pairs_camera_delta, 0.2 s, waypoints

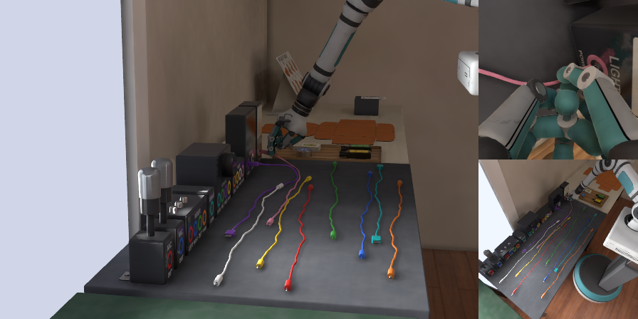R 115 -22 2357, -47 83 28, -8 -36 93, 17, tips 0 17 120, 12 -5 148, 6 9 146, 17 -13 99, 23 8 77. Base. Camera 519, 0 -98 -21

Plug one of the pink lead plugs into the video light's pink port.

position x=+0 y=+0 z=+0 rotation rx=+0.0 ry=+0.0 rz=-0.1 grip=+13 thumb thumb_x=+0 thumb_y=+10 thumb_z=-20 index index_x=+0 index_y=+6 index_z=-3 middle middle_x=+11 middle_y=+4 middle_z=+0 ring ring_x=-5 ring_y=-4 ring_z=-6 little little_x=-3 little_y=-2 little_z=+17 | base forward=+0 left=+0 turn_left=+0.0
